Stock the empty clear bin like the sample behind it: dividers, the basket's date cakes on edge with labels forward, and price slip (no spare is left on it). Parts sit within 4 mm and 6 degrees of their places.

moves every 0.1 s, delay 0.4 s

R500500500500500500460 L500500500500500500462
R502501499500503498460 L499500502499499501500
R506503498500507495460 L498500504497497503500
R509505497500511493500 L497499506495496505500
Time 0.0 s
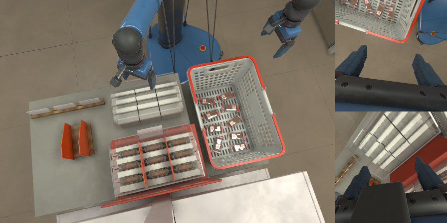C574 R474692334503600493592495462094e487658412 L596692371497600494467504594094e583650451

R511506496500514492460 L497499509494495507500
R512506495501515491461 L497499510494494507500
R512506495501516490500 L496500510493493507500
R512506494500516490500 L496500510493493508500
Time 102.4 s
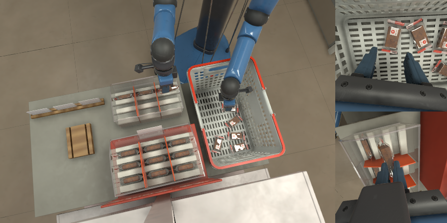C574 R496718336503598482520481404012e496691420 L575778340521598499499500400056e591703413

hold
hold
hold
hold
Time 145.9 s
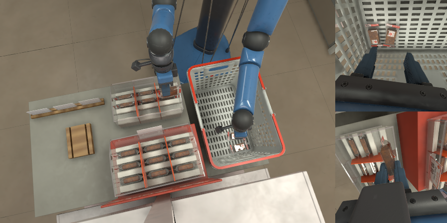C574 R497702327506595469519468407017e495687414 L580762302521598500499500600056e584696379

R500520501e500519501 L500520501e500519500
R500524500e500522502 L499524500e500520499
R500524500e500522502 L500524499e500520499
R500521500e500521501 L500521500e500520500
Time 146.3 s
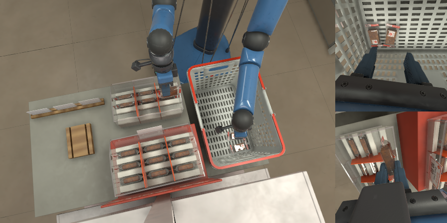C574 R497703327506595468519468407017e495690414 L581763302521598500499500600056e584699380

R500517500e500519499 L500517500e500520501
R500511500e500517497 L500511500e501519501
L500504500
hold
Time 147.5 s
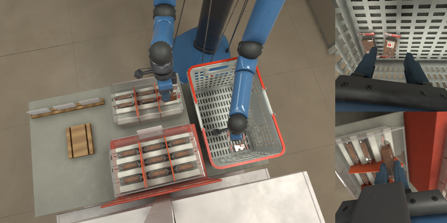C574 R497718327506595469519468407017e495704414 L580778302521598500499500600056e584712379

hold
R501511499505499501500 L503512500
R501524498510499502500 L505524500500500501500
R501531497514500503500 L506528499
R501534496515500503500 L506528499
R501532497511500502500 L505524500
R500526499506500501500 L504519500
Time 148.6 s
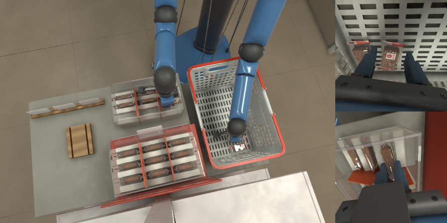C574 R498737325502600493521493402017e497698407 L584794301520598501499500600056e585711376

R500505501
hold
hold
R500499500500500500511 L500500500500500500478
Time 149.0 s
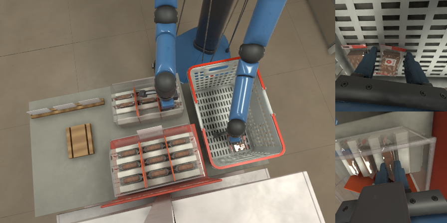C574 R498742325501600494521494402017e497699407 L584797302520598500499500600056e585710375

hold
hold
hold
L500499500
hold
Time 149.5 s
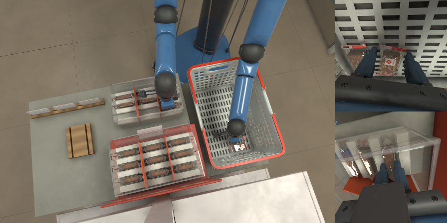C574 R498743325501600494521494402017e497699408 L584797302520598500499500600056e585710375

hold
hold
hold
hold
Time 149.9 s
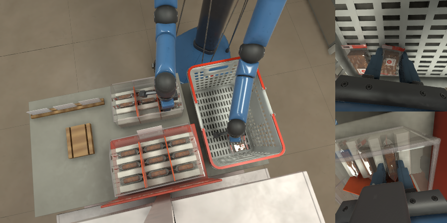C574 R498743325501600494521494402028e497699408 L584797302520598500499500600035e585710375

R500493501 L500485500
R500486501 L500469500499501500500
R499478502499501498500 L495460502496504499500
R500474503498503495500 L490457504492508498500
R501477503497506490500 L486460505489511497500
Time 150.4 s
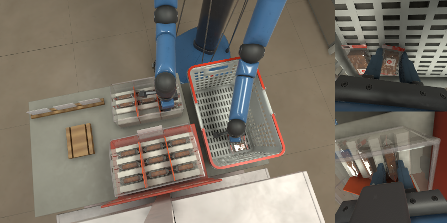C574 R498743325501600494521494402028e497699408 L584797302520598500499500600035e585710375

R503483502497507486509 L484465507487513497500
R507486500498508484500 L484468508486513497500
R511486499499509484500 L484470509486512497500
R515486498501509485500 L483471509486512498500
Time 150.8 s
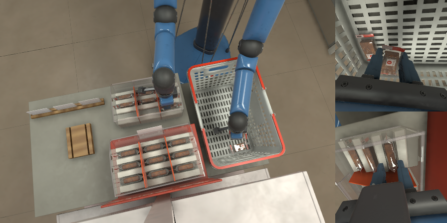C574 R498734326505600492518491402028e496699407 L582781302521597492506507600035e585714385

R518486498503509485500 L483472510486513498500
R521486496505509485500 L483474511486513497500
R523487496507508485500 L482476512486512497500
R525488496509508487500 L482477513486512498500
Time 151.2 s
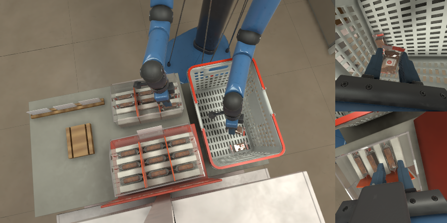C574 R501727326526596487503486401029e492699408 L575767305522592468525526593035e587718400

R525488495510508488500 L483477514486512498500
R525488496511508488500 L483477514486512498500
R525489497512507489500 L483477514486513498500
R524489498513507490500 L483478515487513498500
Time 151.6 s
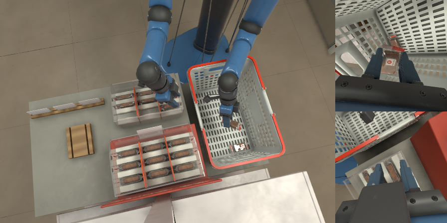C574 R511721325547588491486497401037e491696404 L566754311516581443545545577035e593720416

R522489499514507490500 L483477515486512498500
R521488500514506490500 L483477515486512498500
R522489501514506491500 L482477516486512498500
R523490501513506492500 L483478516487512498500
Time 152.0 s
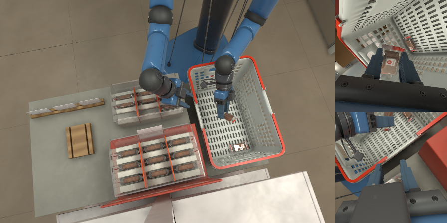C574 R522716323561580500476518405037e492691399 L558743317506566425560557556035e601718427

R522495502511505493500 L485480514488511498500
R521504502506503496500 L487484511490509498500
R519512503502501499500 L490488509493507499500
R512509502 L495493505496504500500
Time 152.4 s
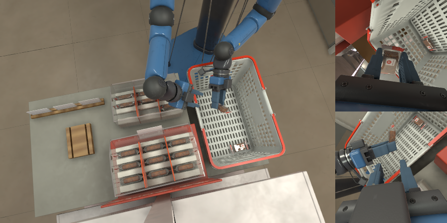C574 R531712323570571508471539413037e493688396 L552734323495551414569564534035e608716432

R503503501 L499497502
hold
hold
hold
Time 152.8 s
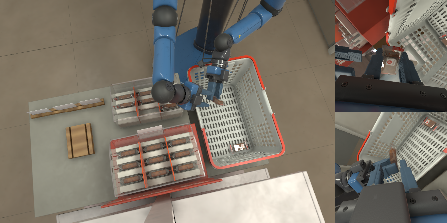C574 R541713324575565512470550419037e497688396 L545727329483537409575565513035e615714435

L500500500
hold
hold
hold
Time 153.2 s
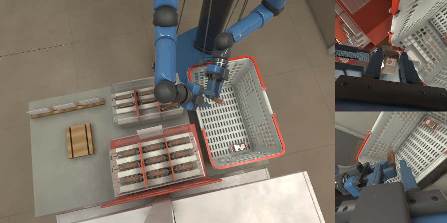C574 R541714324575565512470550419037e497688396 L545726329483537409575565512035e615714435

hold
R508506500501500501500 L500500500
R515512501
R517513501500500501500
R514512501500500501500
R512510502500500501500
R509507502
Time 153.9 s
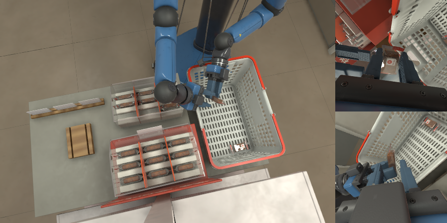C574 R543716324575565513470551419037e498688396 L545727329483537409575565512035e615714435

R505504501
hold
hold
R499499500500500500479
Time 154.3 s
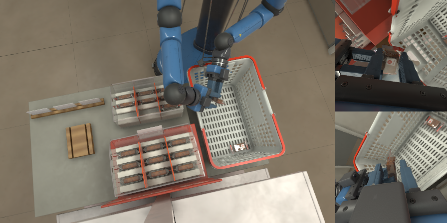C574 R549721325574566513469550419037e501689397 L545727329483537409575565512035e615714435

hold
hold
hold
hold
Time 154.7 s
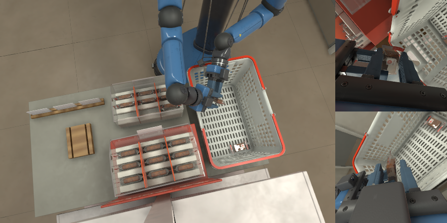C574 R550721325574566513469550419037e501689397 L545727329483537409575565512035e615714435

hold
hold
hold
L500500500500500500521
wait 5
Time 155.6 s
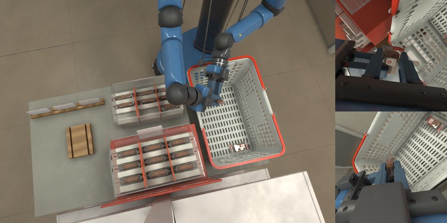C574 R550721325574566513469550419016e501689397 L545727329483537409575565512035e615714435

L500499502
L503494514
R499499500 L506489527
R492494497497499503500 L510495520502496502500
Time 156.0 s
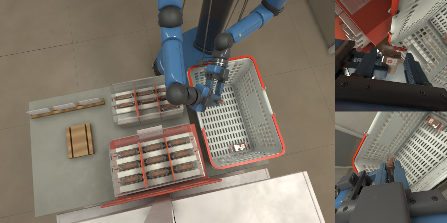C574 R550721325574566513469550419016e501689397 L545727329483537409575565512056e615714435

R481488493493498506500 L514505504506491504500
R472483489491496508500 L514512491508488505500
R466482487490495509500 L514517484509487506500
R465481486488495510500 L515521481510486506500
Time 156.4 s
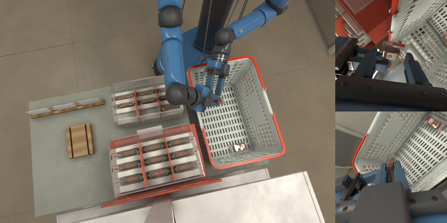C574 R549721325573567513469550419016e501689397 L547724336483537409574566513056e622712436

R467483487488495510500 L515521481510487506500
R469486488488495510500 L516521481510487506500
R469489489488495510500 L517521480511487506500
R469493491488495511500 L517521479511488506500
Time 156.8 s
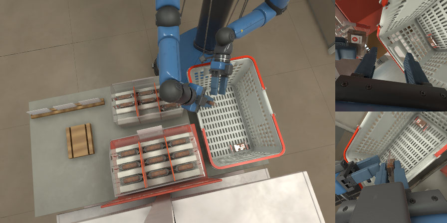C574 R539715321565575507469536412016e498686395 L553729333494546411566569531056e617714436

R471496493489495511500 L517521479510488507500
R472499495490494511500 L518520479510488507500
R472502497490494511500 L519520479511489507500
R472504500490493511500 L520519479511489507500
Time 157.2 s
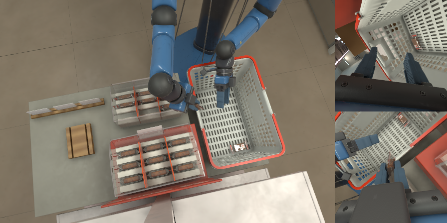C574 R524708315553585496472514405016e495684393 L560739324506560420550567554056e606717432

R472506503491492512500 L520518480511489507500
R471508506493492513500 L520517482511489507500
R470510508494492513500 L520517483512489507500
R471512511495491512500 L520516484512489507500
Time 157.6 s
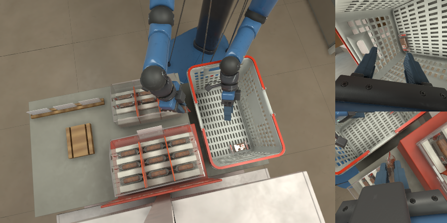C574 R510708312537591484481491402016e492687395 L569749313513574434529561574056e595719422

R472512512495491512500 L519516485511489507500
R473511513496491512500 L519515485511490508500
R475510514497491511500 L519514486512490508500
R480508513498493509500 L519515486512490508500
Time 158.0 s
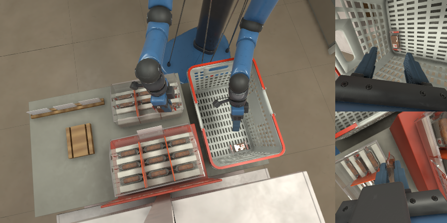C574 R497712315522595478497478403016e490692400 L578757305513586451509548587056e590719409

R484506511499495507500 L519515486511490508500
R491503506499497504500 L519516487510491508500
R497501502 L517517488509492508500
L511520491506495505500
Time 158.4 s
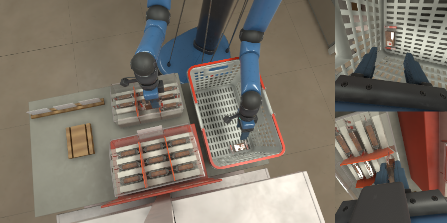C574 R486716320511596474513473405016e489697405 L586764299509594466492534594056e590718398

L505521494503498502500
L501514497
L500504499
hold
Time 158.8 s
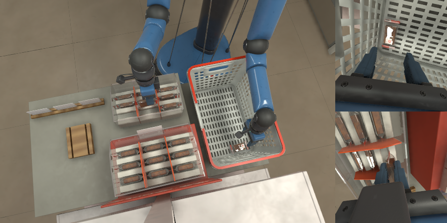C574 R482718323505596473520473406016e488699409 L595772293500599484474516595056e593713382

hold
hold
hold
hold
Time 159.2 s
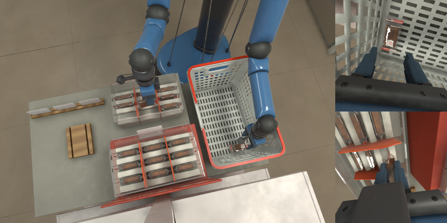C574 R482718323505596473519473406016e488699408 L595777292499599485473514595056e593713380

hold
hold
hold
hold
hold
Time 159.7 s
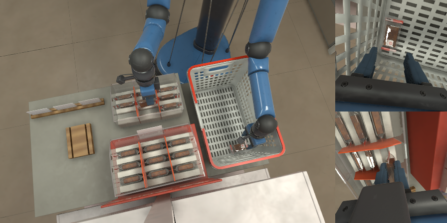C574 R482718323505596473519473406016e488699408 L595777292499599485474514595056e593713380

R500513500505500501500 L500511499500500500494
R500526498510500502500 L499523497
R501533497512500502500 L499529495
R501535497512500502500 L499528495500499500500
R500531498508500502500 L499524497
R500524500504500501500 L499519497
R500517501 L499514498
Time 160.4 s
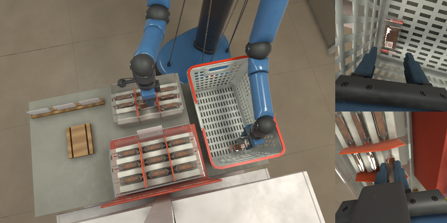C574 R482726322504598483520482404016e489697405 L595784291499599485474514595049e593712377

R500513501 L499510499
R500511501 L500507501503500501500
R500509500 L500505502507500502500
L499503502509500503500
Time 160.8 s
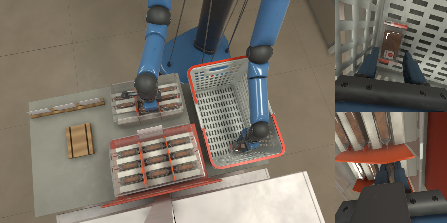C574 R482738322502600494520494402016e490695403 L595794289499599486473514595050e593710374

L499503504509500503500
hold
hold
hold
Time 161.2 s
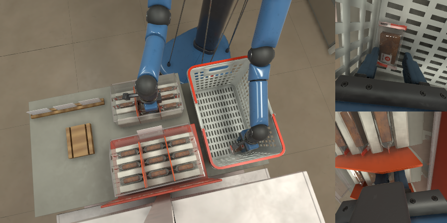C574 R482743322502600494520493402016e490696404 L595797290498599490473509596049e593707369

R500500501500500500511 L499499500500501500485
hold
L500499500
R500499500
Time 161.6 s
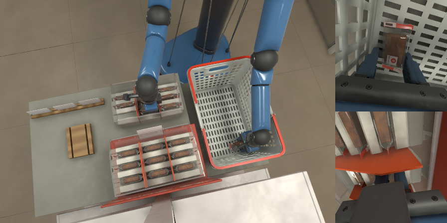C574 R482743322502600494520493402016e490696404 L594798291495600498472501596050e594704364

hold
hold
L500500500
hold
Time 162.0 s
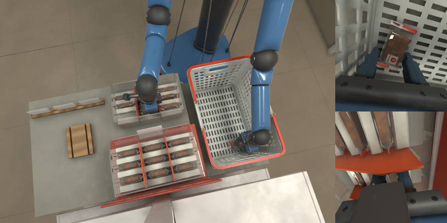C574 R482743322502600494520493402027e490696404 L594798290495600498473500596050e594704363

hold
hold
hold
hold
hold
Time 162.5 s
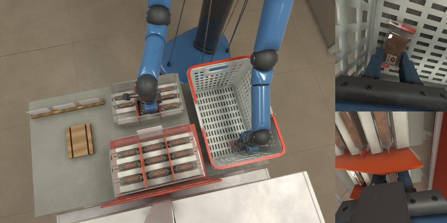C574 R482743322502600494520493402027e490696404 L594798291495600498473501596035e594704363

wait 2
R500498500 L500485500
R500496500 L500471501500501499500
R500494501 L500469503500506497500
R500493502 L499473504501512494500
R500492501 L499478504501516492500
R500491500500500500509 L499484504500517491500
R500489500 L499487504500516491500
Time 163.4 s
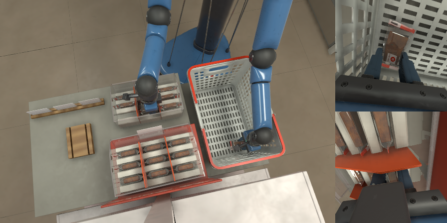C574 R482742322502600494520493402027e490696404 L594790291496600498475501597035e594706367

R500487501 L498487503501516492500
R499486501500502499500 L498488503501516492500
R499486501499503497500 L498489503500516491500
R499488501499504496500 L498489504500516491500
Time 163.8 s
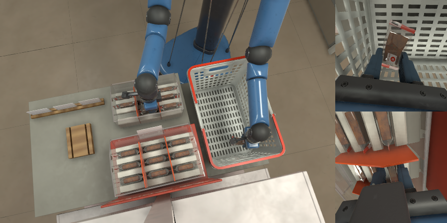C574 R482738322502600494520493402027e490696404 L594781292508600498499502600035e591709372

R499491501499505495500 L497488504501516491500
R500492500499505495500 L497488503501516491500
R500493500500505495500 L497489502501516491500
R501493500500504495500 L497489503501516490500
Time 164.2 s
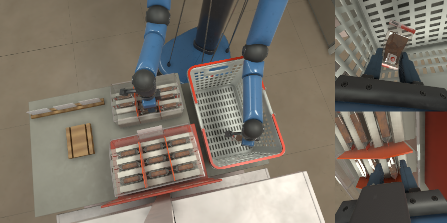C574 R482732322504600492517492402036e489695403 L593776294520598495524500597035e588711375

R502494500499504495500 L497489502501515490500
R502494500499505494500 L496489502501516491500
R502495499500505494500 L496489503501516491500
R503495499500504494500 L496489502500515490500
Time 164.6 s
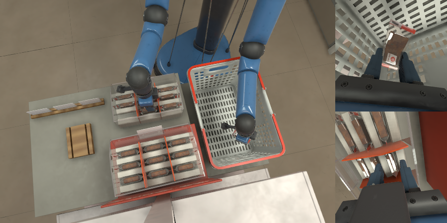C574 R482729322512599491508490401036e487694403 L591770295534594489549492587035e585713380

R504495499500504494500 L495489501500515490500
R504495498500504495500 L495489502501516491500
R504495498500504495500 L495489502501516491500
R505495499500505494500 L495490501501516490500
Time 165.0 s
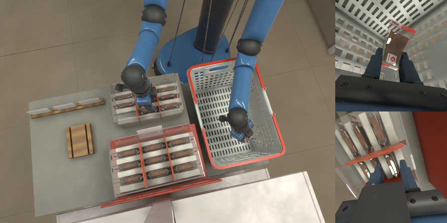C574 R482727322519598490501489401036e485694403 L590766296542589482565484574035e584714383

R505496499500505494500 L494490501501516490500
R506496498501504494500 L493490501500515491500
R507496498501504494500 L493490501500515491500
R507496499501504495500 L493490501501516490500
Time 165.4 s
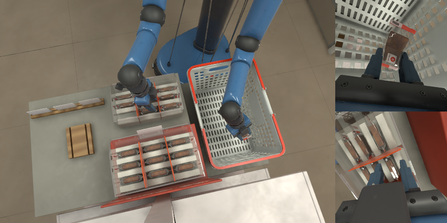C574 R484725321527596488493490401036e484694403 L588761297549583472578473556035e583715388

R507496499501504495500 L493490501501516490500
R508496499501504494500 L492490501501516491500
R508496499501504494500 L493491502501515491500
R508496499502504495500 L492490501500515490500
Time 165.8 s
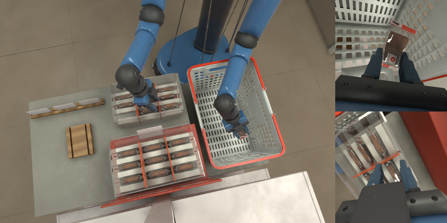C574 R487723321534593487486492401036e483693402 L585757297553575461584460536035e583717393

R509496500502504495500 L492491501500516490500
R509496500502504494500 L492491501501516490500
R509496500503504495500 L491491502501515490500
R509496501503505495500 L491491502501515491500
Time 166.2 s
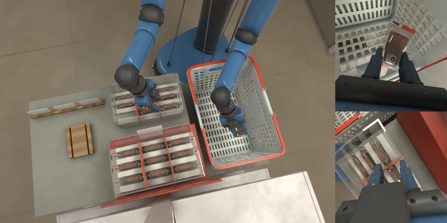C574 R490721320541590487479495402036e483693402 L581752297552568449584447515035e584718399

R509496501502504495500 L491491503501515491500
R508496501502504495500 L491491503501515490500
R509495501503504495500 L491491503501516489500
R509495502503504495500 L490491503501516490500
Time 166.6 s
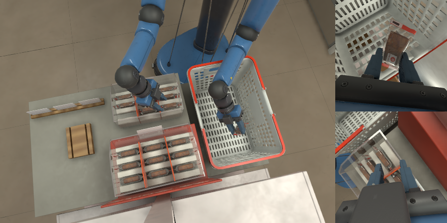C574 R494720320547587488473501404036e483692402 L577748298548561438576435494035e586719404

R509495502503504495500 L490492504501515490500
R509495502503504495500 L490492504501515489500
R509495502503504495500 L490492504501515489500
R509495502503504495500 L490491504500515490500
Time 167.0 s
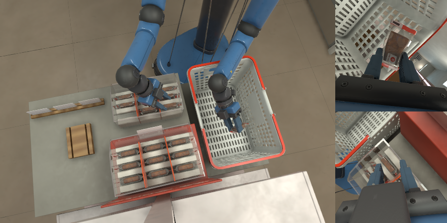C574 R499717321554584488466508406036e483693402 L572744299540555427559423474035e589719411

R509494502504504495500 L490492505500515489500
R509494502504504495500 L489492505501514489500
R508495502503503495500 L489492506501514489500
R508496502503503494500 L489492506500515489500
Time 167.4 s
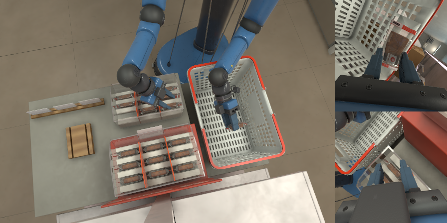C574 R503716322559580488461516409036e484694403 L568740301531551419538416462035e592720415

R508495502503504494500 L489492506500515489500
R509495502503504495500 L489492507500515489500
R509496502503503495500 L489492507500515489500
R509496501503503494500 L489493507500514489500
